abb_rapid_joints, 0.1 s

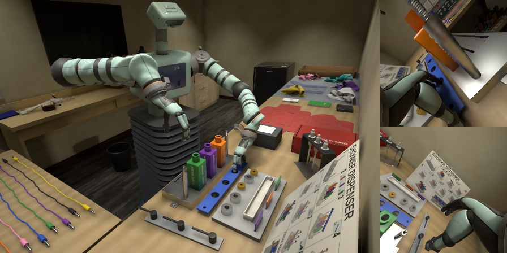R joints 85 84 -69 99 101 -71 54, 565 -333 281, 0 1 -100, 100 8 0, 67, tips 13 0 105, 20 79 105, 6 79 106. L joints 65 22 -58 62 98 -62 -20, 554 -16 19, 0 1 -100, -24 97 1, 61, tips 13 11 103, 13 -89 104, 5 -37 62. Torso joints 255. Base. Camera 1030 -656 544, -71 58 -40, 65 76 -6
T_ROB_R: MoveAbsJ [84.7,84.3,-68.8,99.2,101.1,-70.5,54.4], vmax, fine, tool0;
T_ROB_R: g_MoveTo 66.6;
T_ROB_R: Set_thumb [12.7,-0.3,104.8];
T_ROB_R: Set_index [20.1,78.8,105.5];
T_ROB_R: Set_middle [5.6,78.9,105.5];
T_ROB_L: MoveAbsJ [65.1,22.0,-58.0,61.6,98.0,-62.5,-19.6], vmax, fine, tool0;
T_ROB_L: g_MoveTo 60.8;
T_ROB_L: Set_thumb [12.6,10.6,103.2];
T_ROB_L: Set_index [13.1,-88.5,103.8];
T_ROB_L: Set_middle [5.2,-36.9,62.3];
Set_torso [255.1];
Set_base [0.0,0.0,0.0];

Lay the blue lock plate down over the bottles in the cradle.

T_ROB_R: g_MoveTo 66.4;
T_ROB_R: Set_thumb [12.8,0.1,104.7];
T_ROB_R: Set_index [20.1,79.1,105.4];
T_ROB_R: Set_middle [5.5,79.1,105.5];
T_ROB_L: g_MoveTo 50.0;
T_ROB_L: Set_thumb [12.6,5.2,104.1];
T_ROB_L: Set_index [13.1,-78.3,105.0];
T_ROB_L: Set_middle [5.2,-36.9,62.2];
